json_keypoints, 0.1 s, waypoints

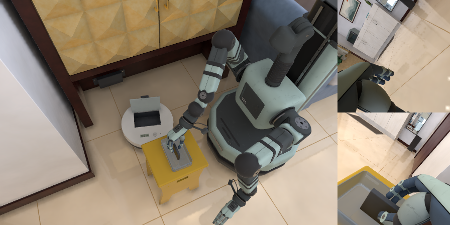R 537 45 443, 14 31 -94, 99 -2 14, 23, tips 13 21 104, 20 57 106, 5 57 105, -8 34 53. L 430 355 176, 33 16 -93, -89 -27 -36, 81, tips 13 10 103, 18 -89 104, 3 -89 105, -11 -90 102. Camera 756 441 1431, -23 -49 -84, -91 41 1
{"right": {"points": [520.1, 7.3, 555.4, 515.6, 45.5, 439.7, 558.6, 44.5, 445.9], "thumb": [12.8, 21.1, 104.3], "index": [19.9, 57.3, 105.6], "middle": [5.2, 57.0, 105.2], "ring": [-8.2, 34.2, 53.0]}, "left": {"points": [391.2, 335.7, 287.5, 385.5, 341.9, 157.6, 475.4, 368.6, 193.9], "thumb": [12.6, 10.3, 103.3], "index": [17.7, -89.0, 104.3], "middle": [3.3, -89.5, 105.3], "ring": [-10.6, -90.1, 102.1]}}

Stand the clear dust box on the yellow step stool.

{"right": {"points": [516.3, -10.5, 606.0, 500.8, 28.0, 488.6, 566.9, 25.8, 498.2], "thumb": [12.8, 7.9, 104.1], "index": [19.7, 70.7, 105.4], "middle": [5.3, 70.5, 105.0], "ring": [-8.3, 34.0, 55.6]}, "left": {"points": [390.9, 334.2, 287.9, 385.2, 342.2, 158.1, 475.4, 367.7, 194.7]}}
